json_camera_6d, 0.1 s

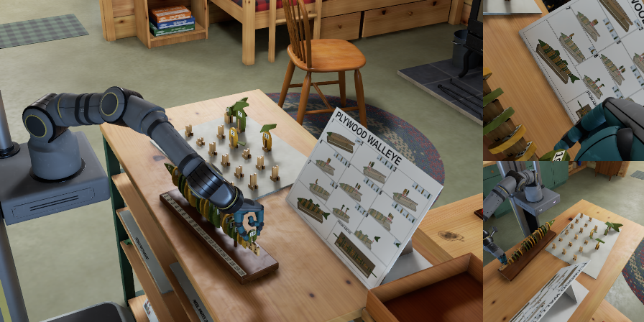R 25 172 1510, 11 89 43, 84 -32 45, 11, tips 12 22 104, 13 55 105, 6 37 53. Base. Camera 1059, 0 -85 -53
{"arm": {"position": [0.025, 0.172, 1.510], "rotation": [-0.538, -0.313, 0.783, 0.836, -0.320, 0.446], "gripper": 0.011, "thumb": [0.012, 0.022, 0.104], "index": [0.013, 0.055, 0.105], "middle": [0.006, 0.037, 0.053]}, "base": [0.000, 0.000, 0.000]}

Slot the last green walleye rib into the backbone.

{"arm": {"position": [0.025, 0.178, 1.513], "rotation": [-0.538, -0.313, 0.783, 0.836, -0.320, 0.446], "gripper": 0.000, "thumb": [0.014, 0.041, 0.098], "index": [0.016, 0.036, 0.098], "middle": [0.006, 0.037, 0.053]}, "base": [0.000, 0.000, 0.000]}
